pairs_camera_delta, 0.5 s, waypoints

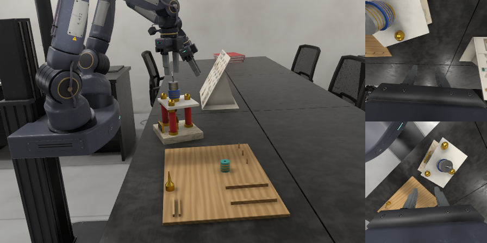R -41 -190 1226, 6 95 31, 59 -29 75, 43. L 64 -212 1411, 49 84 23, 10 -32 94, 46. Base. Camera 483, -6 -95 -31

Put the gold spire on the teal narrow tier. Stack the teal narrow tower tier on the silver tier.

R: position x=+0 y=+138 z=-146 rotation rx=-2.2 ry=-32.8 rz=-10.7 grip=-1 | L: position x=+27 y=+91 z=-186 rotation rx=+0.8 ry=+14.7 rz=+4.8 | base forward=+0 left=+0 turn_left=+0.0
